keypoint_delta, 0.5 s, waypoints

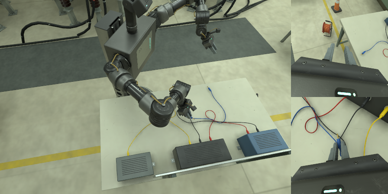R 289 950 380, 47 84 -28, -52 1 -85, 11. L 522 821 866, 67 69 -26, -36 0 -93, 32. Base. Camera 1828, -1 87 49, 100 1 0

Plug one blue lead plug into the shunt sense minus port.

R460499445441501429436500465 L500500501500500499500500499 B500500500
